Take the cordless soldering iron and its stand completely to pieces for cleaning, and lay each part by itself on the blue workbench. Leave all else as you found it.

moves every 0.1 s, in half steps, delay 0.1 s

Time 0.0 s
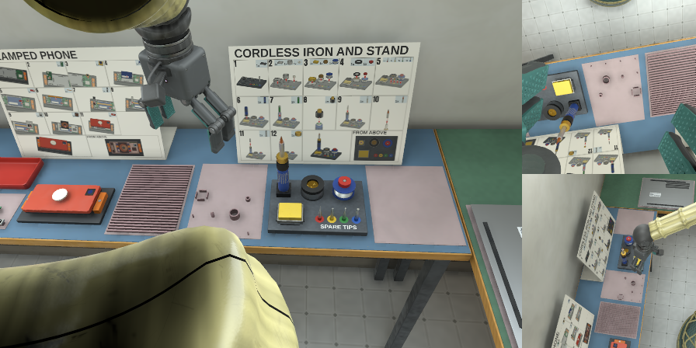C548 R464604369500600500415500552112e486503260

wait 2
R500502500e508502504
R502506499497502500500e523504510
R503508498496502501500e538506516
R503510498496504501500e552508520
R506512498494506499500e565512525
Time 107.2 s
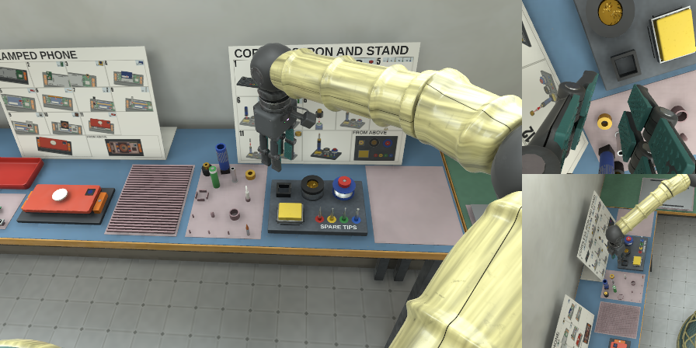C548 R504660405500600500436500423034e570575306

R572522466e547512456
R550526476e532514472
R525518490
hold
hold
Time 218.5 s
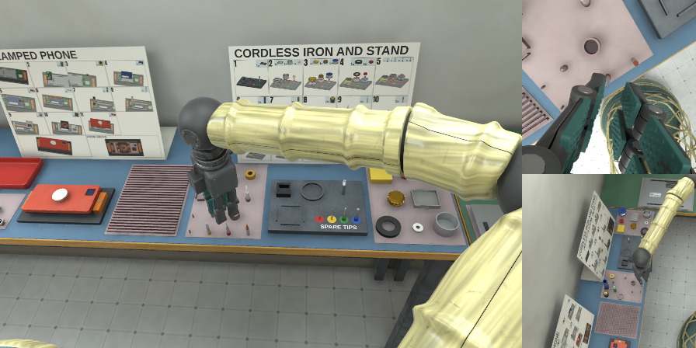C548 R474661374500600501550501414019e572580308

R601492509499532498500e551500442
R600494508499530498500e548500442
R600494508500530500500e545502441
R601494509500532500500e541502442
R601496509499532498500e538506448
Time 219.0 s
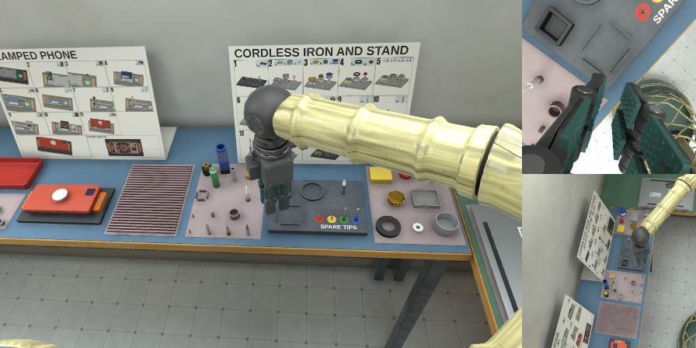C548 R502659375499600500523500403019e585581291

R599498509499530498500e534508450
R600506511500530497500e531510452
R594514510500530497500e528514461
R571526506500526500500
R541536503500518500500
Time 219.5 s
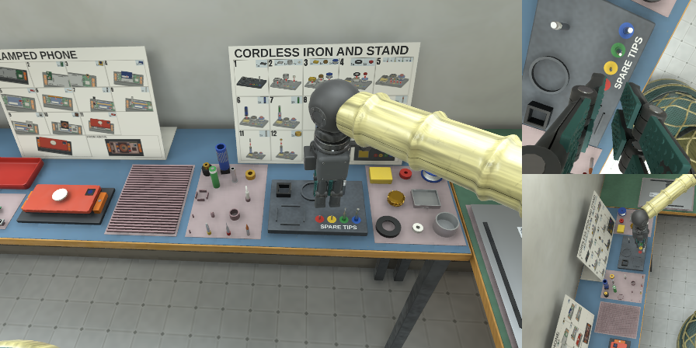C548 R526662377499600500496500400019e593584280

R517526502500510497500
R504510502
hold
hold
R502522499
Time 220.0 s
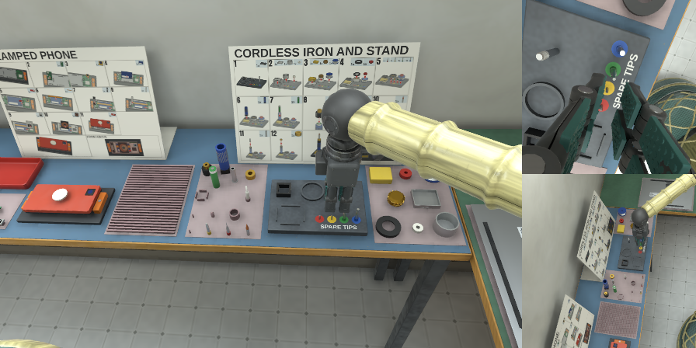C548 R529665377500600500491500400019e593585279

R504542499e507524505
R506550501
R504542499
R502524499
hold
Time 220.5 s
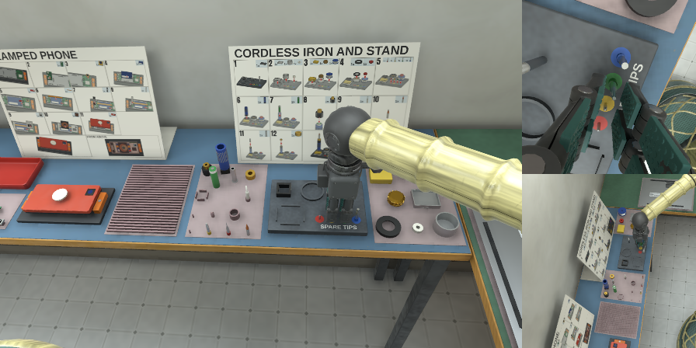C548 R530675377500600500491500400019e595590281

hold
R499498498500500500481
hold
hold
hold
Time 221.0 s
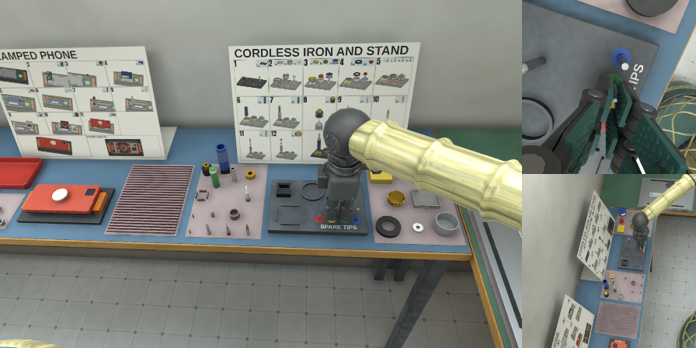C548 R530675377500600500491500400006e595590281

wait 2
R500492500
R500484500
R500472500
R494466499e499490496
R476456499
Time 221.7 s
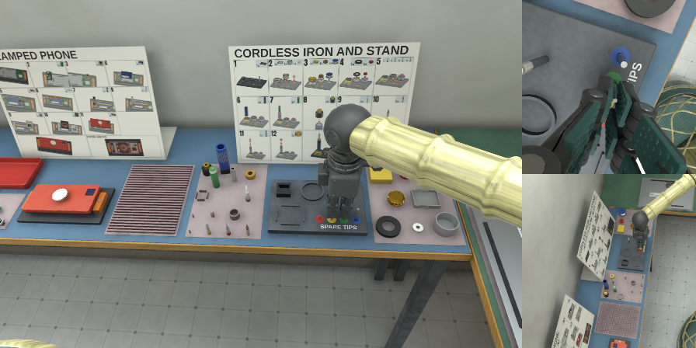C548 R530671377500600500491500400006e594588280

R453454499
R422464498e472474532
R399480498e463476547
R392496498e456480557
R392500498e455484559
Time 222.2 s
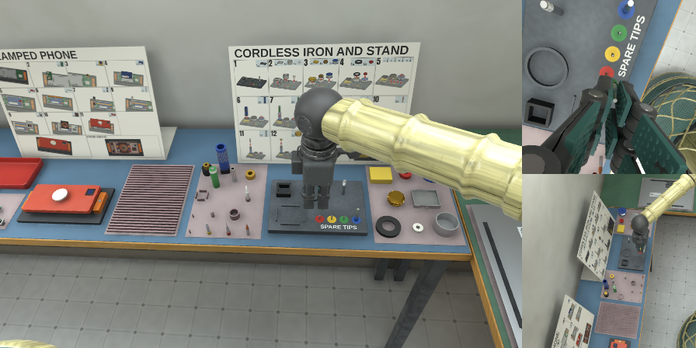C548 R512663377501600500491500400006e586581290

R391502497e453486560
R391502497e449488561
R391502497
R391502497
R391502497e437488559
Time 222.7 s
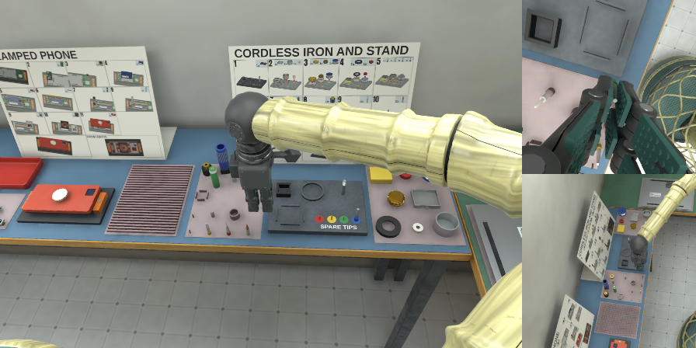C548 R482663377501600500491500400006e571576306

R392502498e435494559
R392506498500500503500e430494557
R394508497e429496556
R395518496e425502557
R402530498e426508555
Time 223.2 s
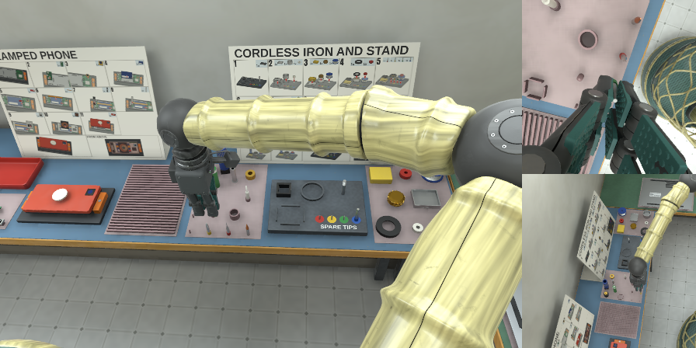C548 R453665377500600500491500400006e552574322

R428544498e443516545
R458548498e466520532
R483532498e487516516
Re498506504
hold
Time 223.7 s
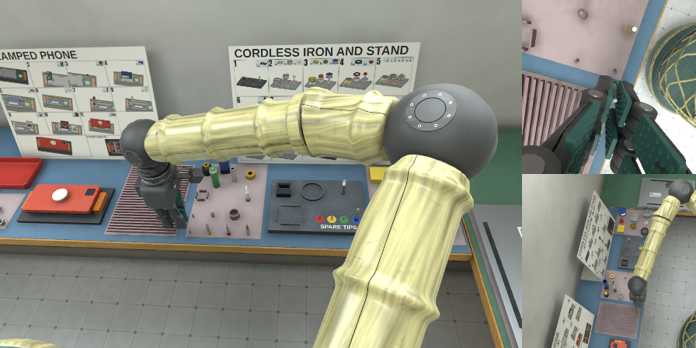C548 R440675377500600500491500400006e543578330

hold
R510504500
R517510499
R512514499
R503516500
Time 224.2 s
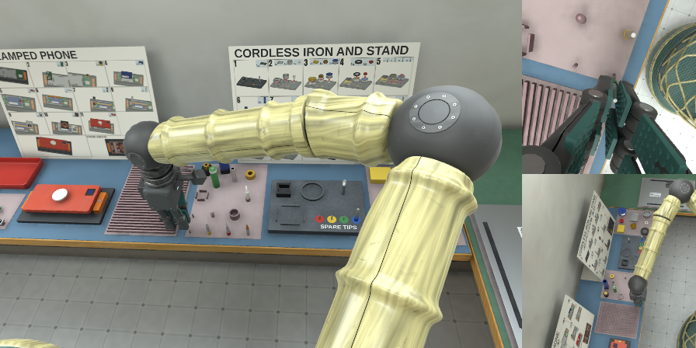C548 R442676377500600500491500400006e545578329

R497516500
R500516500
R500510500
hold
hold
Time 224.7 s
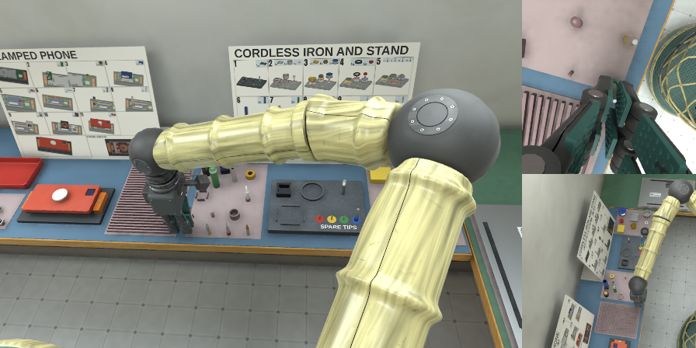C548 R442679377500600500491500400006e544579330

R500500500500500500514
R500500500500500500513
hold
hold
hold
